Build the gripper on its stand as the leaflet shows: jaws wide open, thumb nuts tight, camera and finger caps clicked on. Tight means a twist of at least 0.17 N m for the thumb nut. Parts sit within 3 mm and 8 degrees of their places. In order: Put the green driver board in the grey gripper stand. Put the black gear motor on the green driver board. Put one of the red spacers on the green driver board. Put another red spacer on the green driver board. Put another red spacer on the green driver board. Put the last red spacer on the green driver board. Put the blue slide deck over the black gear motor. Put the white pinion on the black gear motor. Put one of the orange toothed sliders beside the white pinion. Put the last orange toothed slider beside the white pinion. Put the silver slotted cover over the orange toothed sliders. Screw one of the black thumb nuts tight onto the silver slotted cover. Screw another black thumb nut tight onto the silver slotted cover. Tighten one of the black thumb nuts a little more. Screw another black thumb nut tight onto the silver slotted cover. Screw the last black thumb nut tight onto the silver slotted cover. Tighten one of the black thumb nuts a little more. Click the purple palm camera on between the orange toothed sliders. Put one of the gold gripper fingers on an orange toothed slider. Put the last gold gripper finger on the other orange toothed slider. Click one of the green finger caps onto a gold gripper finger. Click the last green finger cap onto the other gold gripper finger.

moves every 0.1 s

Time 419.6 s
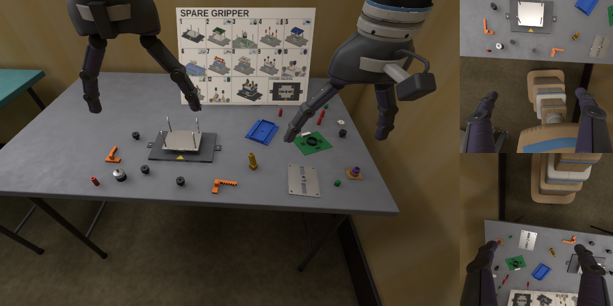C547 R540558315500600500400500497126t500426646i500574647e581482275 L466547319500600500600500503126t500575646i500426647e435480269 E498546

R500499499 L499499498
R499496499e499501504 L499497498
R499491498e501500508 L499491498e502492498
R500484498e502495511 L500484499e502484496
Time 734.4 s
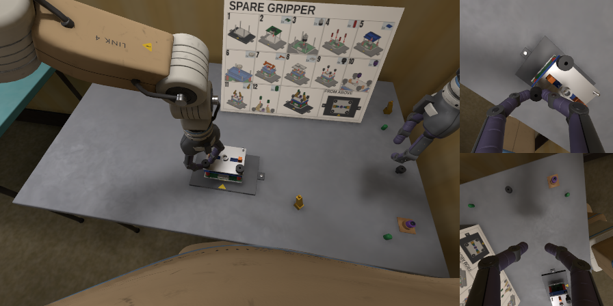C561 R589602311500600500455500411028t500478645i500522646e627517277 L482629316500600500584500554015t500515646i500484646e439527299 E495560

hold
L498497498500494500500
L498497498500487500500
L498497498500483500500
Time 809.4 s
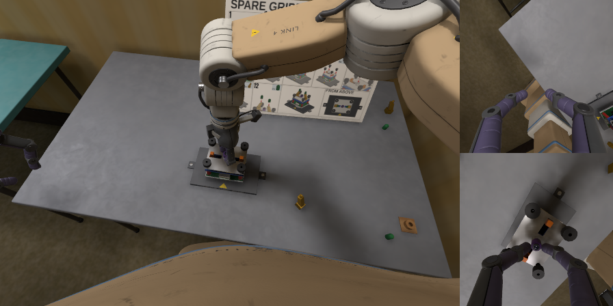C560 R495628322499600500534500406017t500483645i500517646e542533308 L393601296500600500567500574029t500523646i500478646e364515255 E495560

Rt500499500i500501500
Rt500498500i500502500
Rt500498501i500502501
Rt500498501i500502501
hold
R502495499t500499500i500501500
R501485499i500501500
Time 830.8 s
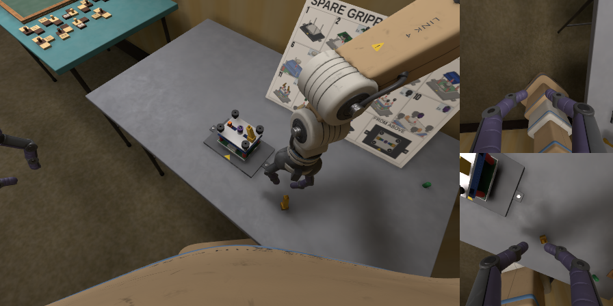C560 R534629300500600500598500479026t500478646i500521646e573523312 L393601296500600500567500574029t500523646i500478646e364515255 E495560

R512511479500469500500
R508513485500477500500
R505511491500487500500
hold
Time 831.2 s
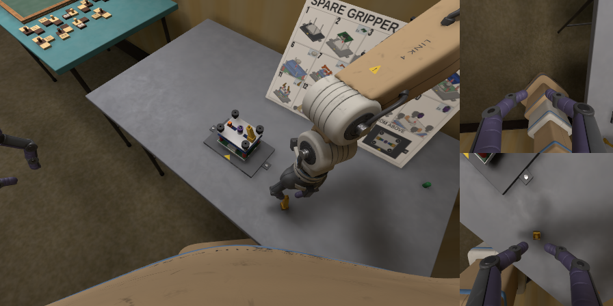C560 R536634295500600500600500508026t500478646i500521646e573528312 L393601296500600500567500574029t500523646i500478646e364515255 E495560

hold
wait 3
R501500500
hold
hold
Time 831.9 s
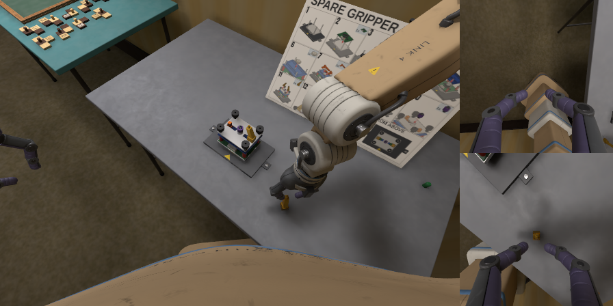C560 R536634295500600500600500508026t500478646i500521646e573528312 L393601296500600500567500574029t500523646i500478646e364515255 E495560

hold
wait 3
R500508500500499500500
R499518500500498500500e504524502
R500523499500498501500e506531500
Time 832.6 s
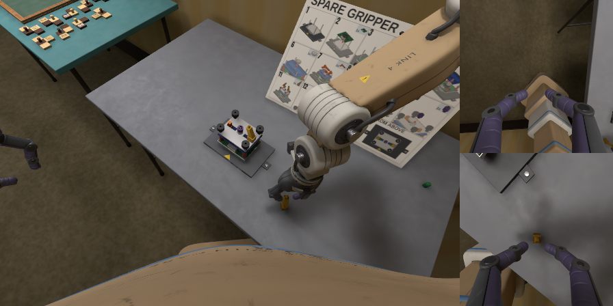C560 R536639295500600500600500510026t500478646i500521646e573533313 L393601296500600500567500574029t500523646i500478646e364515255 E495560

R501522499e504526499
R501517499e502518499
R500511499
R500505499
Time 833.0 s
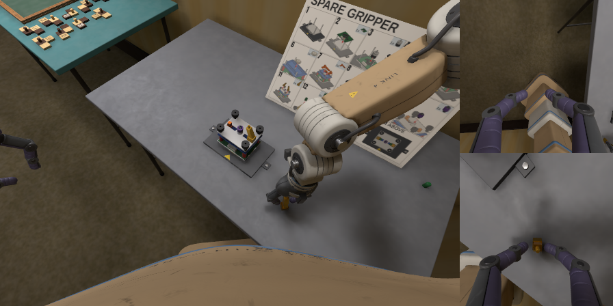C560 R536646295500600500599500510026t500478646i500521646e574541312 L393601296500600500567500574029t500523646i500478646e363515255 E495560

R501501499500499500500
R501499499
Rt500506500i500496500
hold
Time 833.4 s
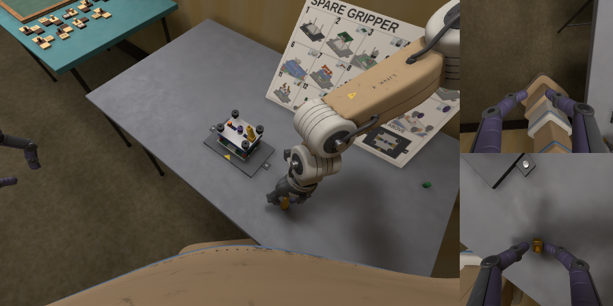C560 R536646295500600500599500511021t500481646i500519646e574541312 L393601296500600500567500574029t500523646i500478646e364515255 E495560

Rt500506500i500496500
Rt500506500i500496500
Rt500505500i500496500
Rt500506500i500496500
